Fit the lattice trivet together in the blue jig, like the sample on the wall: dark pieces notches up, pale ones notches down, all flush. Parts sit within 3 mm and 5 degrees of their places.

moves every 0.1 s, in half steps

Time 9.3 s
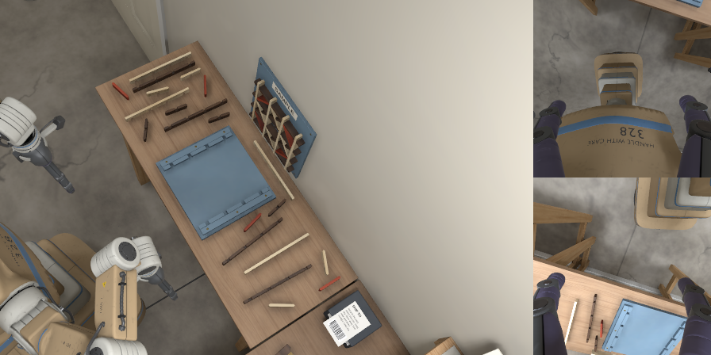C568 R460837311500600500424500564126t500426646i500574647e454757257 L401790363500600500576500435126t500575646i500426647e336745371

R496496499 L496498499
R497492501 L496494499
R497480501e490474501 L496482499e504486501
R496466499e484450502 L496466499e503468499
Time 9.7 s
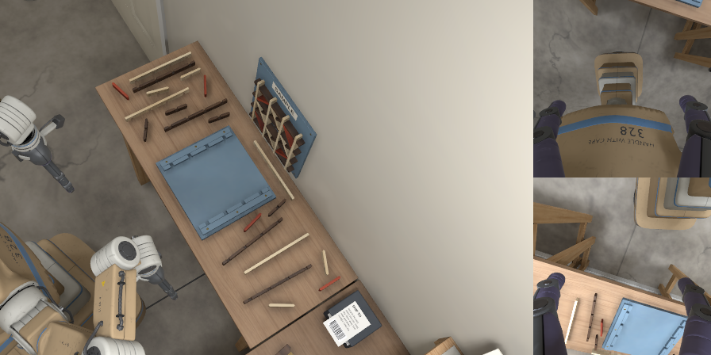C568 R460834311500600500424500564126t500426646i500574647e453755257 L401788363500600500576500435126t500575646i500426647e336744371

R496450499e482438502 L496450499e503456499
R497442498e483440501 L496442499e507462500
R498444499e487444501 L496446499e506462502
R497450501e492448502 L496452499e506460502
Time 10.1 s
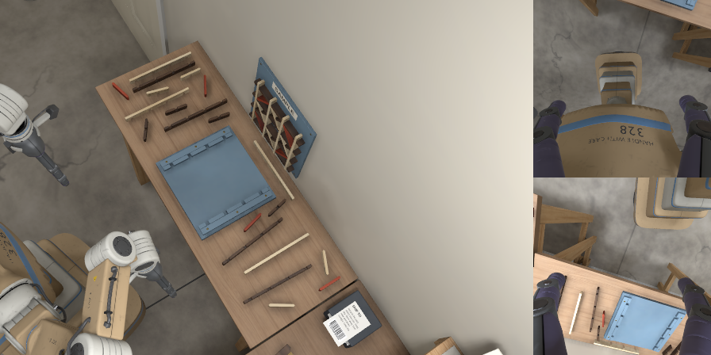C568 R460824311500600500424500564126t500426646i500574647e449742257 L401777363500600500576500435126t500575646i500426647e336735371

R497456501e495452504 L497456501e504460501
R496454499e493452503 L497456501e504460501
R496456499e494452501 L496458499e503460499
R496456499e495452504 L496458499e503460499
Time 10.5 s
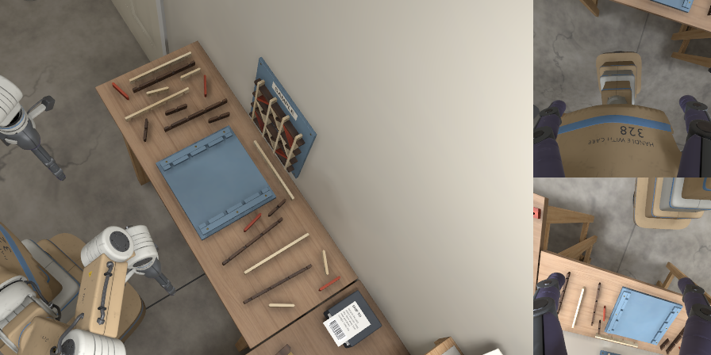C568 R460815311500600500424500564126t500426646i500574647e447732257 L401768363500600500576500435126t500575646i500426647e336726371

R497464501e499454504 L496464499e501458498
R497478501e501468506 L496478499e501470498
Le503488499
hold
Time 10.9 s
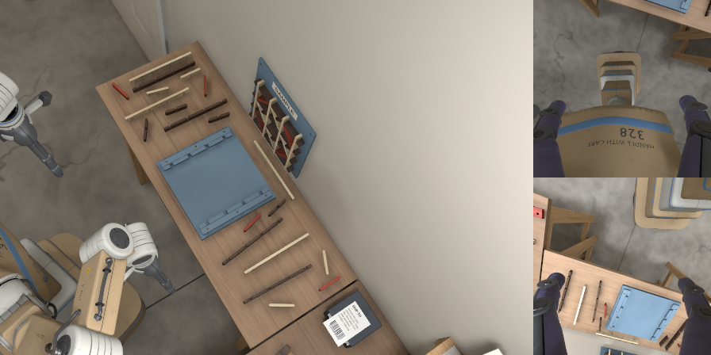C568 R460811311500600500424500564126t500426646i500574647e447725258 L401765363500600500576500435126t500575646i500426647e336720370

R496496499
hold
hold
B501500499
B505498498
